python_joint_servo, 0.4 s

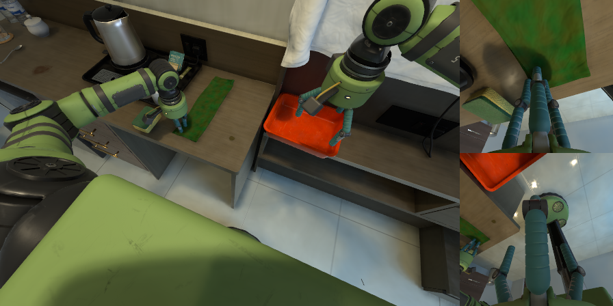R joints 92 25 -79 101 -86 101 -104, 449 -61 233, 0 0 -100, 0 -100 0, 102. L joints 34 62 -45 100 64 -88 29, 434 367 16, 1 4 -100, -1 -100 -4, 21. Torso joints 745. Camera 110 26 586, 45 20 -87, 40 -92 0
right.servo_j([1.598, 0.444, -1.379, 1.754, -1.508, 1.766, -1.822])
right.gripper.move(0.102)
left.servo_j([0.597, 1.078, -0.793, 1.744, 1.111, -1.528, 0.502])
left.gripper.move(0.021)
torso.move(0.745)

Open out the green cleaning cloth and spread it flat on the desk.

right.servo_j([1.599, 0.441, -1.379, 1.752, -1.508, 1.767, -1.822])
left.servo_j([0.574, 1.096, -0.792, 1.770, 1.109, -1.521, 0.534])
left.gripper.move(0.008)
